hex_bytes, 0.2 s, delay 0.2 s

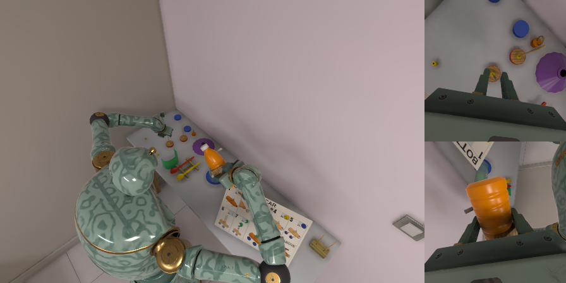R 43 819 530, -35 72 60, -74 19 -65, 64. L -291 1129 1014, 12 91 40, 96 0 -30, 26. Base. Camera 1230, 0 76 65, 100 0 0

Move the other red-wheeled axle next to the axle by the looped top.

8008008008008008007048047FA77B800800800C47800800800
